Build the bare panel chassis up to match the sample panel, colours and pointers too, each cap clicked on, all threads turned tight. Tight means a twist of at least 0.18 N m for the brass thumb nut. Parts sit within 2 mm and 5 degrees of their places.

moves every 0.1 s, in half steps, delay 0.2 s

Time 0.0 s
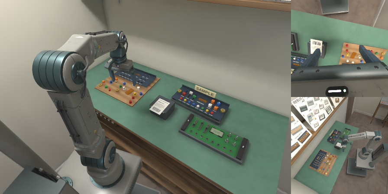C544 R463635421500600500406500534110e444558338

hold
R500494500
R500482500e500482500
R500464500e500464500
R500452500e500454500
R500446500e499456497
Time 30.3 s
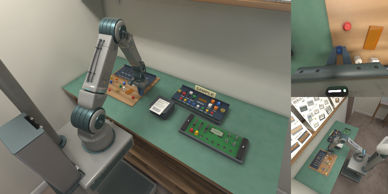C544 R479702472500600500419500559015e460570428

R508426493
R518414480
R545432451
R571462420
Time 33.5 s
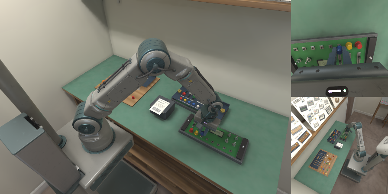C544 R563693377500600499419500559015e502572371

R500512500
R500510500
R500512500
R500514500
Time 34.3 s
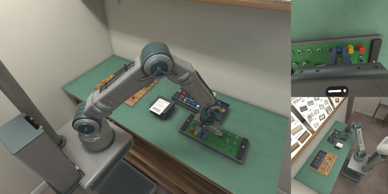C544 R563697377500600500419500559015e504574371

R500496500
R500494500
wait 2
R500496500502500501510
R500498500502500501504
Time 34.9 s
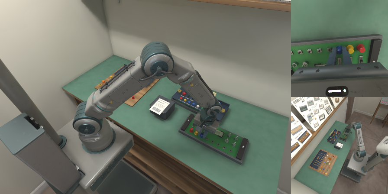C544 R563697377500600500419500559015e504574371

R500502500500500500500
hold
hold
hold
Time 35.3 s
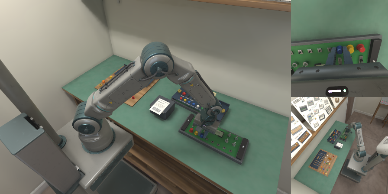C544 R563697377500600500419500559019e504574371

hold
hold
R498478499
R496458503
R478440518
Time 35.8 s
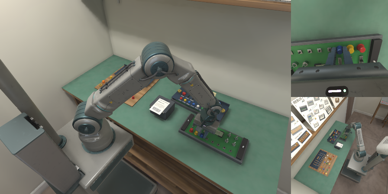C544 R563695377500600500419500559019e503573371

R456438541500500500504
R430458564
R412484580
R405498586
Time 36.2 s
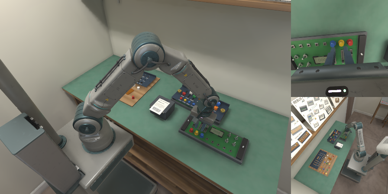C544 R555684385500600500419500559023e493564374

R402500586
R402500586
R404500587
R404500587
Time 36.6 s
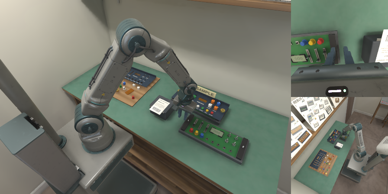C544 R534684404500600500419500559023e483557384

R404500587
R405500586
R405500586
R402500586
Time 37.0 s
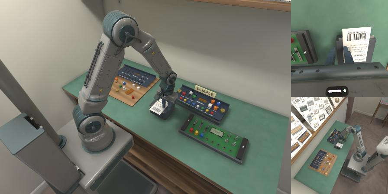C544 R514684423500600500419500559023e472554393

R402500586
R404500587
R405498586
R405500586
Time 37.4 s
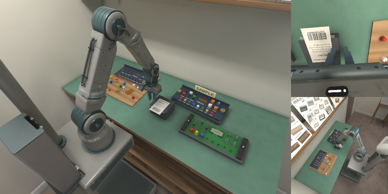C544 R493684441500600500419500559023e462553402

R404500587
R406500588
R404500587500500500500
R405500586
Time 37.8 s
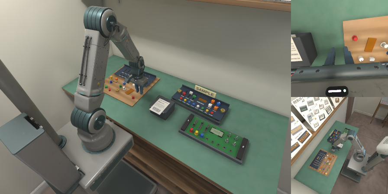C544 R473684460500600500419500559023e453555412

R404500587
R404500587
R404500587
R405502586
